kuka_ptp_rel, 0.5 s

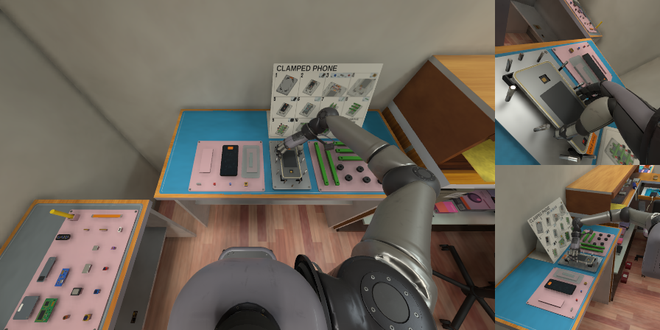R joints 75 50 92 73 -58 -74 -81, 507 -174 34, -6 0 -100, -11 99 1, 71, tips 13 -3 105, 18 81 105, 3 80 105, -10 78 102. Torso joints 831. Base. Head 0 59. Camera 119 -2 603, 51 0 -86, 0 -100 0

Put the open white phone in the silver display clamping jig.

PTP_REL {A1 -0.64, A2 -0.36, A3 -0.27, A4 -0.65, A5 0.04, A6 0.56, A7 -0.74}
GRIP(56.0)
